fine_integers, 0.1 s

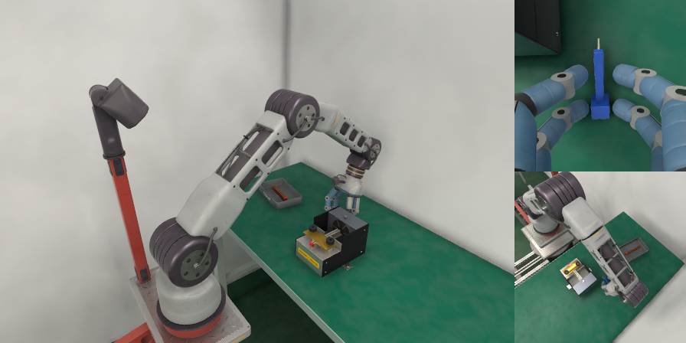R 876 43 31, -40 1 -92, 1 100 0, 22, tips 19 -18 147, 18 20 147, -18 20 147, -18 -19 147. Base. Camera 119 -625 715, 48 74 -46, 83 -56 -3
87607,4326,3079,-97,-27303,-74,2152,1873,-1802,14694,1842,1950,14658,-1842,1963,14660,-1842,-1940,14665,0,0,0

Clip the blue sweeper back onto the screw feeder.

87610,4328,3083,-94,-27304,-75,1221,1873,-1201,14694,1842,1451,14658,-1842,1463,14660,-1842,-1440,14665,3,-6,-4
